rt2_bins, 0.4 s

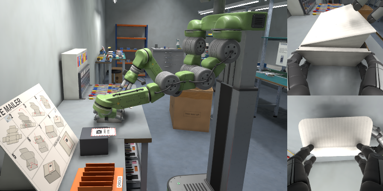R 555 -50 137, 49 -8 -87, 16 99 0, 112, tips 19 -63 147, 18 64 147, -18 63 147, -18 -63 147. L 622 46 39, -12 -84 -53, -99 14 0, 126, tips 19 74 145, 18 -80 141, -18 -77 145, -18 70 147. Base. Camera 639 1260 478, -16 -95 -26, -99 16 3

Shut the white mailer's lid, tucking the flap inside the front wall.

0 130 127 168 125 114 131 31 128 128 128 128 128 128 128 128 128 128 128 128 128 128 128 128 128 128 5 128 128 128 128 128 127 128 128 128 128 128 128 128 128 128
